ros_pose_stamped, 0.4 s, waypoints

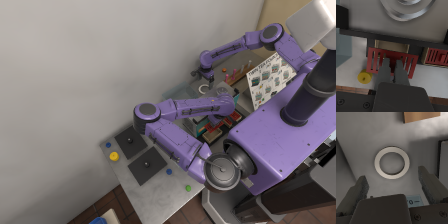R 591 -191 76, 0 0 -100, -100 0 0, 94. L 302 9 154, 15 1 -99, -3 -100 -1, 11. Base. Camera 5 389 1004, 50 -23 -83, -58 -80 -13
right_pose: {position: {x: 0.5911, y: -0.1908, z: 0.0761}, orientation: {x: 0.708, y: -0.706, z: 0.003, w: 0.000}}
right_gripper: {position: 0.0939}
left_pose: {position: {x: 0.3022, y: 0.0092, z: 0.1542}, orientation: {x: -0.997, y: 0.014, z: -0.076, w: 0.004}}
left_gripper: {position: 0.0110}
base: {forward: 0.0000, left: 0.0000, turn_left: 0.000}

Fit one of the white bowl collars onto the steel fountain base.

right_pose: {position: {x: 0.5912, y: -0.1908, z: 0.0760}, orientation: {x: 0.709, y: -0.706, z: 0.003, w: 0.000}}
right_gripper: {position: 0.0940}
left_pose: {position: {x: 0.3018, y: 0.0100, z: 0.0828}, orientation: {x: -0.997, y: -0.004, z: -0.076, w: 0.001}}
left_gripper: {position: 0.0081}
base: {forward: 0.0001, left: 0.0000, turn_left: 0.000}
